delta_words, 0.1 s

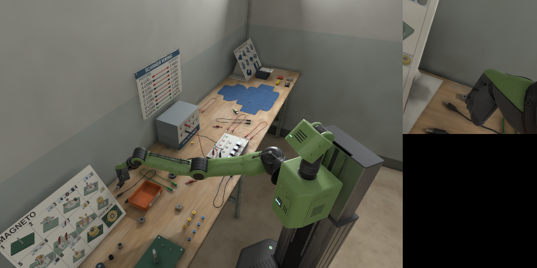R -418 984 893, -15 97 -19, -81 -1 59, 0, tips 21 44 80, 18 48 125, 6 44 74, -10 40 66. Base. Camera 1059, -1 61 79, 100 1 0

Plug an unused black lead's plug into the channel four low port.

R right 0 tipaway 0t500500502i499503501m500500501r500500500 B500500500
